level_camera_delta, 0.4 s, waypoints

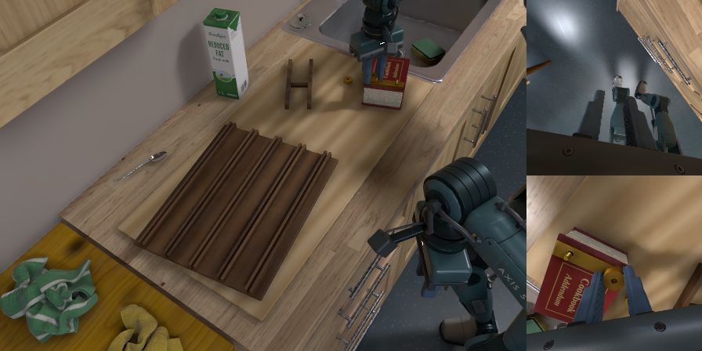R 195 781 958, 0 100 0, -92 0 -39, 24. L 181 673 359, -1 100 0, 1 0 100, 24. Base. Camera 878, -6 76 65, 100 8 0

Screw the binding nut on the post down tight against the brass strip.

R500500500500501500512 L500500500 B500500500
